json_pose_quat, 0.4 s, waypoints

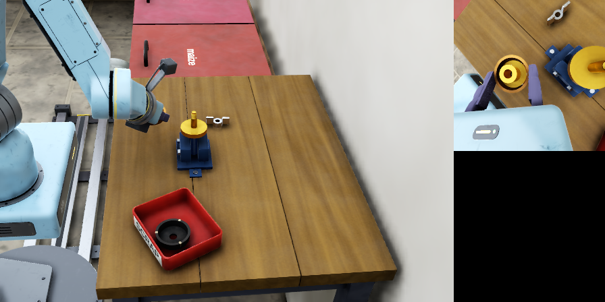R 408 -4 68, 40 61 -69, 83 -56 -1, 57. Camera 431 -836 666, 10 76 -64, 99 -10 4
{"arm": {"position": [0.408, -0.004, 0.068], "rotation": [0.189, -0.812, -0.428, -0.349], "gripper": 0.057}}

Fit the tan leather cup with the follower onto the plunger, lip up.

{"arm": {"position": [0.423, -0.023, 0.100], "rotation": [0.140, -0.863, -0.314, -0.370], "gripper": 0.046}}
